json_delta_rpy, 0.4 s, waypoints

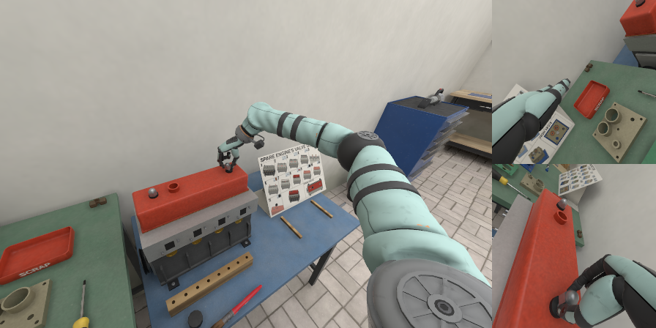R 590 -308 1049, 1 -1 -100, 55 83 0, 7, tips 12 26 104, 13 54 104, 6 37 52. L 437 325 1106, -1 0 -100, -98 21 1, 25, tips 46 -87 63, 22 -120 81, 4 -129 86. Base. Head -34 30. Camera 117 -49 1423, 68 -48 -56, -55 -83 5

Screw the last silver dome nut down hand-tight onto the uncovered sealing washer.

{"right": {"position": {"x": -2.8, "y": -0.6, "z": -4.0}, "rotation": {"roll": 0.0, "pitch": 0.1, "yaw": -48.6}, "grip": 0.00, "thumb": {"thumb_x": 1.2, "thumb_y": 12.6, "thumb_z": -4.0}, "index": {"index_x": 1.9, "index_y": -12.5, "index_z": -4.0}, "middle": {"middle_x": 0.0, "middle_y": 0.0, "middle_z": -0.1}}, "left": {"position": {"x": -0.1, "y": -1.0, "z": 0.6}, "grip": 0.30, "thumb": {"thumb_x": 0.4, "thumb_y": -0.3, "thumb_z": -0.9}}, "base": {"forward": 0.0, "left": 0.8, "turn_left": 0.0}}
